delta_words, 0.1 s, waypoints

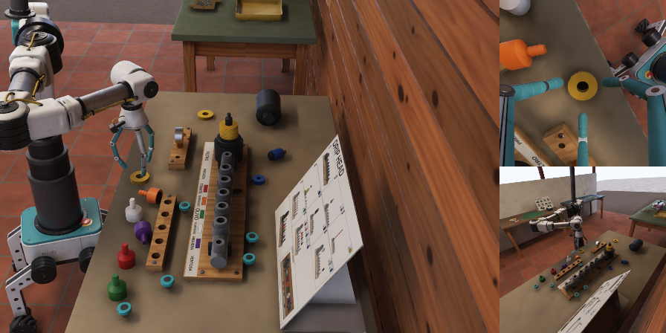R -313 972 1415, 0 100 0, -47 0 88, 69, tips 0 -41 200, 35 20 200, -35 21 199. Base. Camera 1024, 1 56 83, 100 -2 0

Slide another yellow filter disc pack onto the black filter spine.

R left 1 down 2 tipaway 0 close 1i500500499m500500500 B500500500
